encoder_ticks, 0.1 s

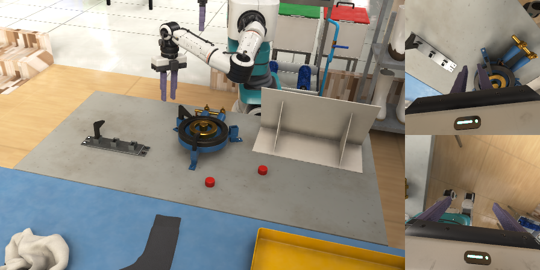R joints -21 143 54 134 -42 70 -110, 265 -150 1091, 0 0 -100, 0 -100 0, 128. L joints 46 80 -35 118 84 -104 -22, 369 420 980, 3 8 -100, -81 -58 -7, 29. Torso joints 378. Base. Camera 197 1797 1722, 2 -83 -55, -100 -4 3
1804,3673,2666,3570,1574,2848,798,128,2573,2961,1646,3386,3003,863,1802,29,378,0,0,2048

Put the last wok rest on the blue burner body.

1805,3672,2666,3570,1575,2849,797,128,2678,2836,1556,3261,2873,805,1641,39,377,0,0,2048
